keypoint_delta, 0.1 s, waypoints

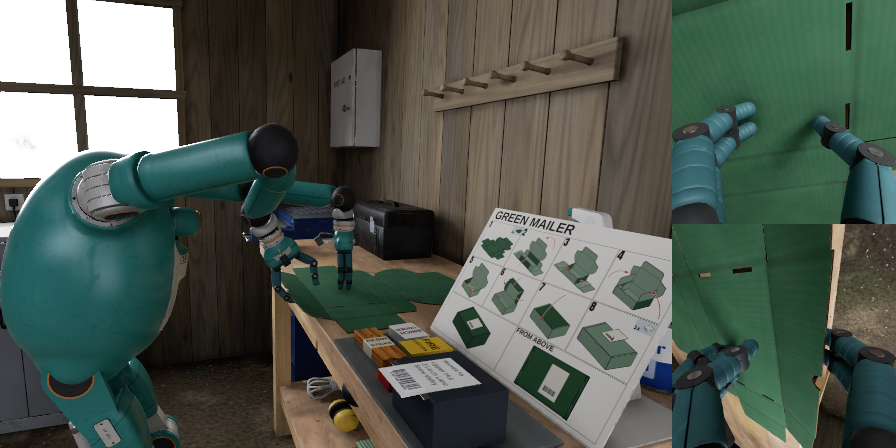R -81 339 1075, 47 86 20, -83 51 -25, 55, tips 0 -35 146, 12 36 146, -12 37 147. L 25 355 1205, 0 100 -1, -6 1 100, 58, tips 0 38 146, 12 -37 147, -12 -37 147. Base. Camera 375, 0 16 99, 100 -1 0

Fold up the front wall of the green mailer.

R538473499465526509462503512t500500500i500498500m500497500 L501509500498499504498499495t500499501i500498500m500498500 B500500500
